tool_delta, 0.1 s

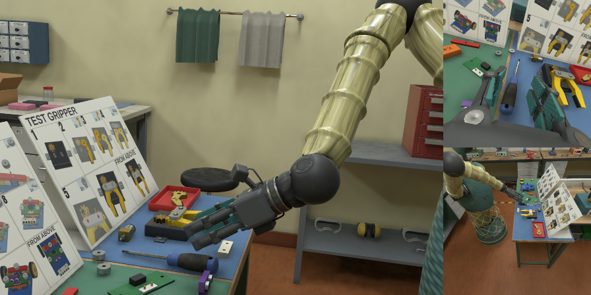R -15 343 826, -80 54 25, 29 0 96, 52. Base. Camera 428, 1 22 98, 100 -6 0

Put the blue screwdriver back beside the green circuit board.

R515501463500498500500 B500500500
